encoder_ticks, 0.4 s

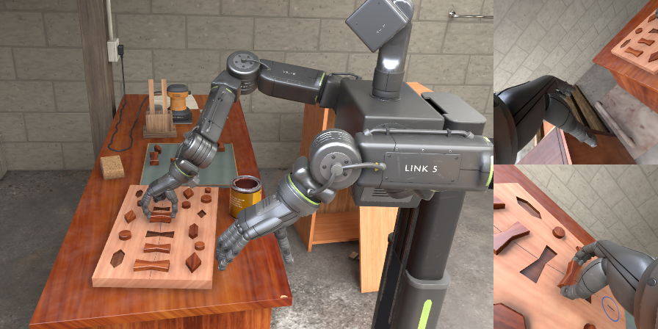R joints 101 16 -120 94 57 -58 95, 573 -14 52, 0 0 -100, 100 1 0, 48, tips 13 9 105, 20 69 105, 5 69 105, -8 36 47, -18 35 43. L joints 47 127 -40 123 112 -50 9, 353 447 272, 0 0 -100, -100 0 0, 81, tips 13 10 103, 18 -89 104, 3 -90 105, -11 -90 102, -24 -88 86. Torso joints 788. Base. Camera 393 1040 720, -3 -90 -44, -100 1 4
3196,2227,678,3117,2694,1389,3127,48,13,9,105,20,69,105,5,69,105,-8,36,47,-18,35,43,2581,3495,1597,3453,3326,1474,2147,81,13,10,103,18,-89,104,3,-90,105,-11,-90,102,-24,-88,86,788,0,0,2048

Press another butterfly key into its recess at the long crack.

3191,2231,676,3111,2691,1391,3127,33,13,21,103,19,63,105,5,64,104,-9,36,47,-18,34,44,2581,3495,1596,3452,3326,1474,2147,81,13,10,103,18,-89,104,3,-90,105,-11,-90,102,-24,-88,86,788,0,0,2048
